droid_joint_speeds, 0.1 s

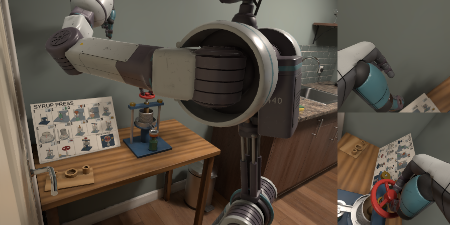R joints 58 62 -44 112 83 -65 -14, 624 -261 317, 2 1 -100, 60 80 2, 1, tips 17 44 151, 24 75 154, 9 56 79. L joints 98 10 -51 79 58 -93 26, 780 -121 625, 0 -1 -100, -86 51 0, 31, tips 22 -22 153, 22 -94 155, 8 -54 93. Torso joints 548. Base. Camera -184 685 705, 52 -77 -37, -80 -59 8

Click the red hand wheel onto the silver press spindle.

[-0.02, 0.00, 0.00, 0.02, -0.02, 0.02, 0.01, 1.00, 0.000, 0.000, 0.000, 0.000, 0.000, 0.000, 0.000, 0.000, 0.000, 0.00, 0.00, 0.00, 0.03, 0.00, -0.01, 0.02, 0.74, 0.000, 0.000, 0.000, 0.000, 0.000, 0.000, 0.000, 0.000, 0.000, 0.000, 0.000, 0.000, 0.00]
